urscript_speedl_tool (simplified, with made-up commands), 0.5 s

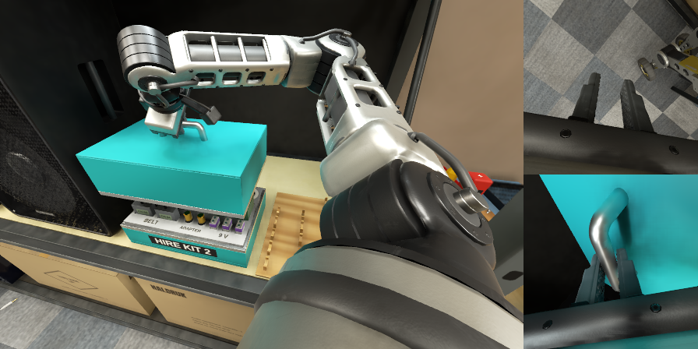R -188 184 441, -20 70 69, -17 67 -73, 16. L -410 290 -328, -7 97 25, 97 0 25, 26. Base. Head -58 37. Camera 1342, 0 60 80, 100 0 0

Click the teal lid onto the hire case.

right: speedl(in_tool([0.018, 0.055, 0.051, 0.03, 0.00, 0.00]), a=5)
right: rq_move(255)
left: speedl(in_tool([0.000, 0.000, 0.000, 0.00, 0.00, 0.00]), a=5)
left: rq_move(195)
set_base([0.000, 0.000, 0.000])
set_head([0.00, 0.00])
